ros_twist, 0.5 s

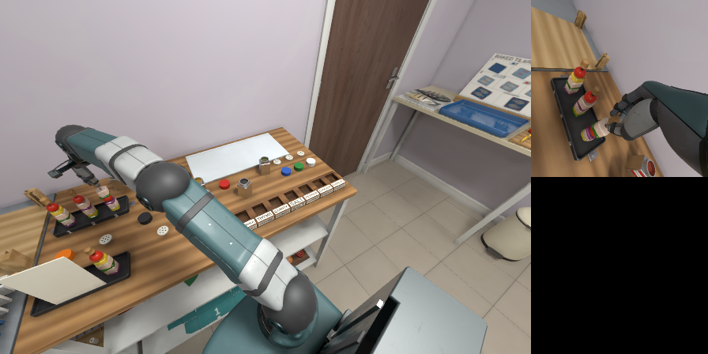R 775 241 1019, 0 0 -100, 95 30 0, 10, tips 15 33 124, 24 57 126, 6 58 125. Base. Head -42 44. Camera 1 118 1521, 54 -48 -69, -67 -74 0

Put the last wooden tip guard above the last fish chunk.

twist: {linear: {x: -0.001, y: 0.001, z: -0.010}, angular: {x: 0.00, y: 0.00, z: 0.00}}
gripper: {position: 0.000}
thumb: {thumb_x: -0.001, thumb_y: -0.003, thumb_z: 0.001}
index: {index_x: 0.000, index_y: 0.003, index_z: 0.001}
middle: {middle_x: 0.000, middle_y: 0.000, middle_z: 0.000}
cmd_vel: {linear: {x: 0.000, y: 0.000}, angular: {z: 0.000}}
head: {pan: 0.00, tilt: 0.00}
